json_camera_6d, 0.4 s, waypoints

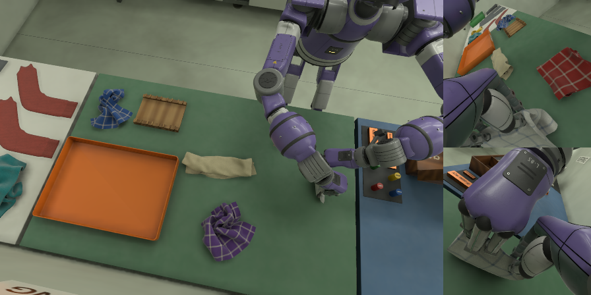R 366 133 875, 0 39 92, 98 17 -8, 1, tips 15 36 125, 21 52 126, 3 51 126, -13 47 122. L 383 58 906, 1 38 92, 98 17 -8, 1, tips 14 -34 125, 22 -49 125, 4 -51 125, -13 -48 122. Base. Camera 971, 2 -38 -93
{"right": {"position": [0.366, 0.133, 0.875], "rotation": [0.183, -0.907, 0.380, 0.983, 0.167, -0.075], "gripper": 0.001, "thumb": [0.015, 0.036, 0.125], "index": [0.021, 0.052, 0.126], "middle": [0.003, 0.051, 0.126], "ring": [-0.013, 0.047, 0.122]}, "left": {"position": [0.383, 0.058, 0.906], "rotation": [0.186, -0.909, 0.373, 0.982, 0.168, -0.082], "gripper": 0.001, "thumb": [0.014, -0.034, 0.125], "index": [0.022, -0.049, 0.125], "middle": [0.004, -0.051, 0.125], "ring": [-0.013, -0.048, 0.122]}, "base": [0.000, 0.000, 0.000]}

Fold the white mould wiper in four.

{"right": {"position": [0.338, 0.136, 0.891], "rotation": [0.183, -0.907, 0.379, 0.982, 0.155, -0.105], "gripper": 0.000, "thumb": [0.015, 0.048, 0.121], "index": [0.020, 0.044, 0.123], "middle": [0.004, 0.048, 0.124], "ring": [-0.013, 0.047, 0.122]}, "left": {"position": [0.355, 0.061, 0.922], "rotation": [0.188, -0.909, 0.373, 0.981, 0.156, -0.115], "gripper": 0.000, "thumb": [0.016, -0.045, 0.121], "index": [0.020, -0.044, 0.123], "middle": [0.004, -0.049, 0.124], "ring": [-0.013, -0.047, 0.122]}, "base": [0.000, 0.000, 0.000]}
